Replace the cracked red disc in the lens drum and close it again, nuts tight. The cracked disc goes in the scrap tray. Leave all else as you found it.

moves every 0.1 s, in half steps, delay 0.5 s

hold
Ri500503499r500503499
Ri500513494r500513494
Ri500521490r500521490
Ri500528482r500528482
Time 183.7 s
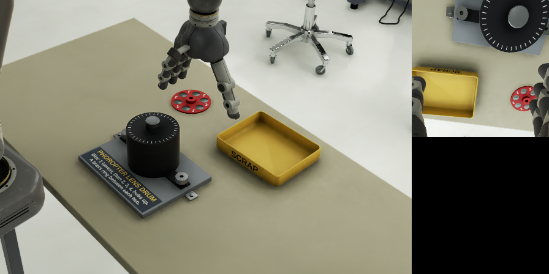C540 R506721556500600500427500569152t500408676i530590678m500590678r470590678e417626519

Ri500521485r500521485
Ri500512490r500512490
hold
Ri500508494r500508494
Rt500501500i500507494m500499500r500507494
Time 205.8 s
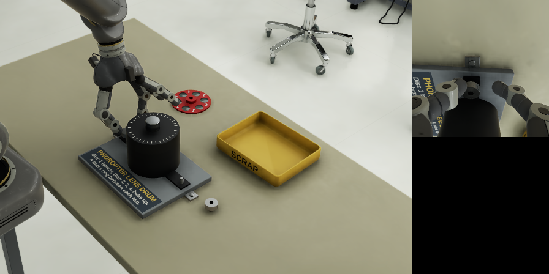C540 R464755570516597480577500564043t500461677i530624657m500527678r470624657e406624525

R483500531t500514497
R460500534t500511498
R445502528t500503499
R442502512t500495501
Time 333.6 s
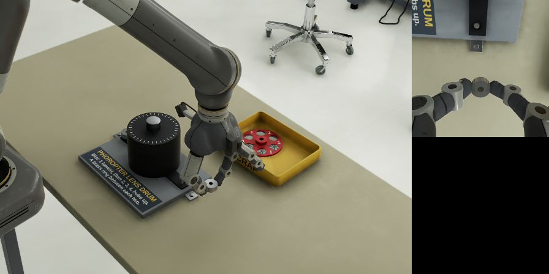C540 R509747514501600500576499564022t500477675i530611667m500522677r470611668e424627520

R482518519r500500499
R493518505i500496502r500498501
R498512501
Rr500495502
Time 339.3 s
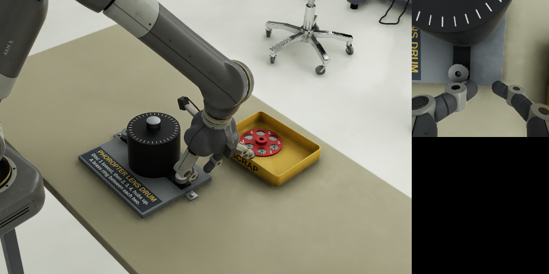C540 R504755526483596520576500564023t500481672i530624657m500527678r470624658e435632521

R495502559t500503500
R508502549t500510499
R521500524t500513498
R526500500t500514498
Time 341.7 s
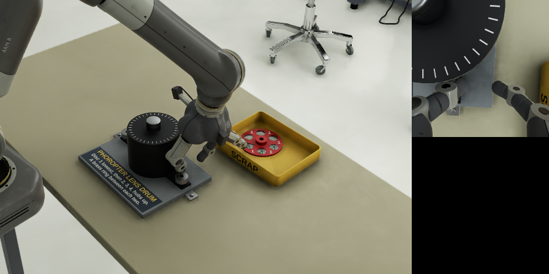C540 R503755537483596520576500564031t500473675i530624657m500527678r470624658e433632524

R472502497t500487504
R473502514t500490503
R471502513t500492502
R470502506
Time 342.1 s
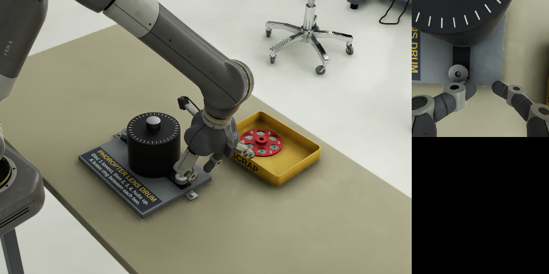C540 R504754526483597520576500564023t500481673i530624657m500527678r470624658e434632521

R482500499t500499500
Rt500503499i500501500
R499500498t500504499r500501499
hold
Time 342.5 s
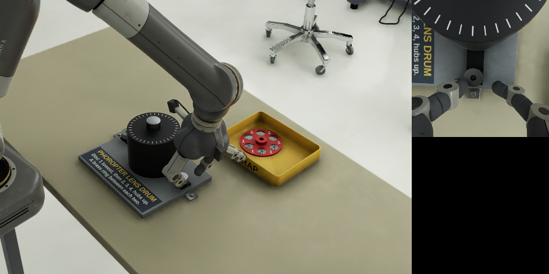C540 R498755526483597520576500565036t500467677i530624657m500527678r470624658e430630520

R502500504
R512500523
R520500546
R520500557e511510526
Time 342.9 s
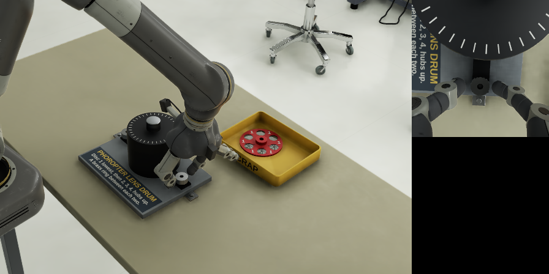C540 R496755526483597520576500565036t500468676i530625657m500527678r470624658e428629520

R521502559t500509498
R526504541t500515497
R528502510t500514497
R522500480t500505499
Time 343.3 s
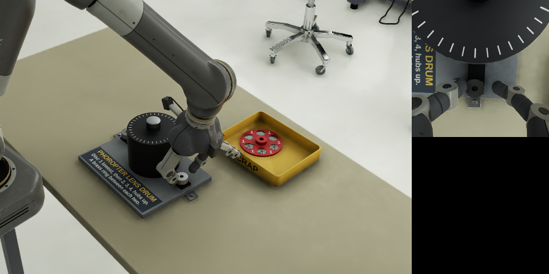C540 R498755531483597519576501564041t500463677i530625657m500527678r470625657e430630521

R515498459t500500501
R505500446
R497502436t500493502
R484504442t500488503
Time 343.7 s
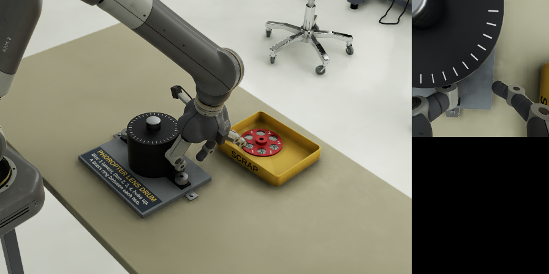C540 R503755539483597519576501565033t500471675i530625657m500527678r470625657e433632525

R474506459500498500500t500483504
R470504495500484500500t500484504
R473500523500470500500t500496501
R476502521498464501500t500501500
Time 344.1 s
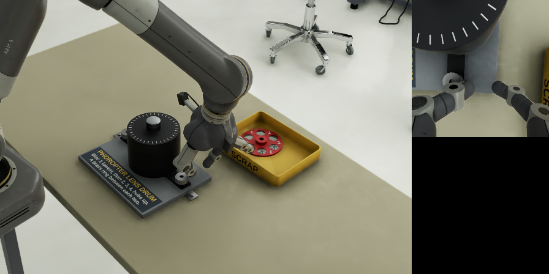C540 R505754529483597520576500564021t500482672i530625657m500527678r470625657e434632522

R480504504498464501500t500504499
R488504498500478500500
R496502500
hold
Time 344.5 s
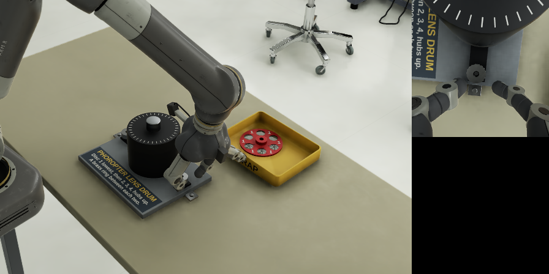C540 R499755526481596518568500573038t500466677i530625657m500527678r470625657e432631521

hold
R500504500t500504500m500496500
R500508500t500505500m500495500
hold
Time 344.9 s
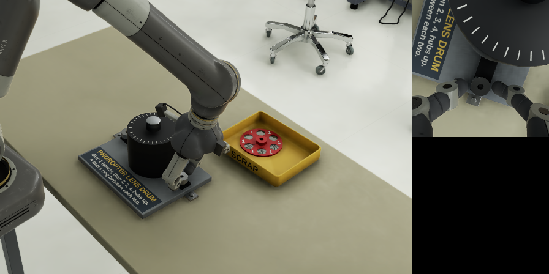C540 R496756526479597514555500584034t500470676i530625657m500527678r470625657e431631521

Rt500505500m500495500
Rt500505500m500501500
Rt500501500m500499500
Rt500512495i500498502m500480492r500496503
Rt500524489i500495504m500460480r500493506
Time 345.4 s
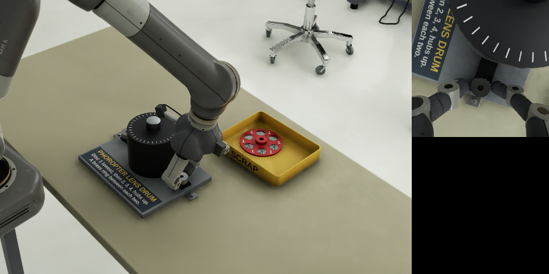C540 R496757527478597514555500583028t500473676i530625657m500524678r470625657e432631521

Rt500533483i500492507m500449469r500493506
R500500500500502500500i500492506m500451470r500492506
R500498500500516500500t500533483i500492506m500451470r500492506
R498498501500530500500i500492506r500492506
R500498500500536500500t500532484i500492505r500492505
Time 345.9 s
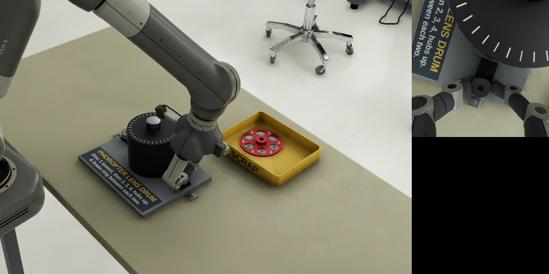C540 R496757527478597514555500583022t500476675i530623659m500522678r470622659e432631521

R499498498500536500500i500492505r500492505
R499498498500538500500i500492505r500492505
R500498500500536500500i500492505r500492505
R498498501500522500500i500493504r500492504
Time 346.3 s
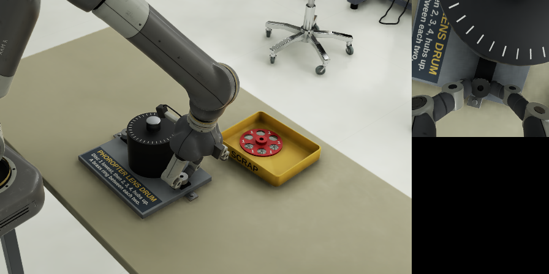C540 R496757527480597517565500576020t500477675i530613666m500521677r470613666e431630521

hold
hold
R500498500498498501500t500525489m500461480r500498501
R500498500498496501500t500509497i500501500m500486495r500501500
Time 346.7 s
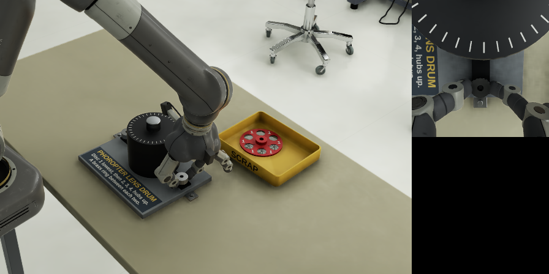C540 R496757526486597522583500555020t500477675i530604672m500520677r470604672e428629520

R500498500500498500500t500499500m500501500
Rt500498500m500502500
R500500500t500497500m500503500
R500498500t500496500m500503500
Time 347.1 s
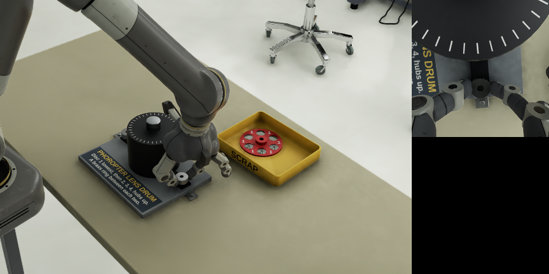C540 R496757526486597522584500554020t500477675i530599675m500521677r470597675e428629520

R500490500t500487500i500510493m500512500r500513492
R500476500i500516489r500516490
R499454498t500491500i500515490r500516490
R499436492i500515489r500515489
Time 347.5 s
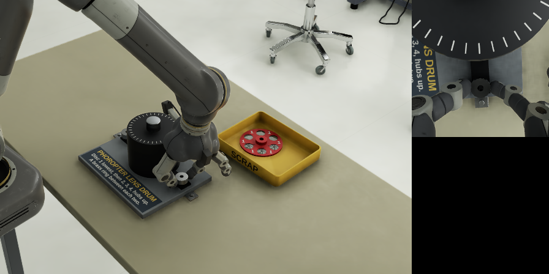C540 R496757526486597522584500555026t500475675i530601675m500524678r470599675e428629520

R496426480i500511492r500511491
R497420467r500508493
R495418457i500504496
R494420450
